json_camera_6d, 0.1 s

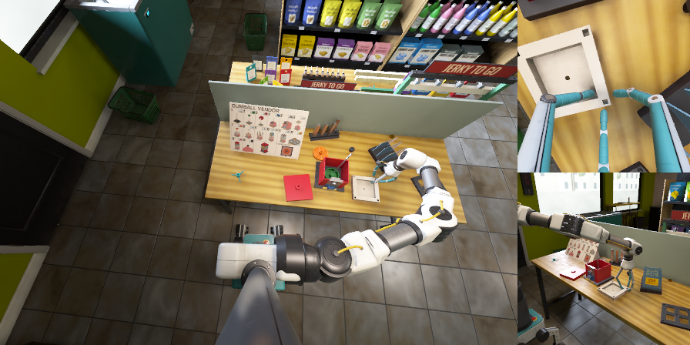R 695 41 1152, 1 37 93, 79 -57 22, 42, tips 0 -28 200, 24 14 200, -24 14 200. Base. Camera 1128, -1 -36 -93
{"arm": {"position": [0.695, 0.041, 1.152], "rotation": [-0.609, -0.737, 0.294, 0.793, -0.568, 0.218], "gripper": 0.042, "thumb": [0.000, -0.028, 0.200], "index": [0.024, 0.014, 0.200], "middle": [-0.024, 0.014, 0.200]}, "base": [0.000, 0.000, 0.000]}

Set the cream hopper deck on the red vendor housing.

{"arm": {"position": [0.695, 0.044, 1.159], "rotation": [-0.609, -0.737, 0.294, 0.793, -0.569, 0.217], "gripper": 0.042, "thumb": [0.000, -0.027, 0.200], "index": [0.024, 0.014, 0.200], "middle": [-0.024, 0.014, 0.200]}, "base": [0.000, 0.000, 0.000]}
